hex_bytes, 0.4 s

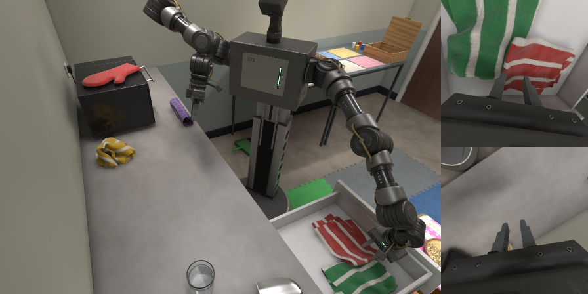R -109 578 920, -17 94 -29, 20 -26 -95, 24. L 551 891 506, -12 96 25, -42 -27 87, 35. Camera 1739, 0 63 78, 100 0 0

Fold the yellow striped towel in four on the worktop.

800800800800800800C858428CA6748AA8067FAAF7
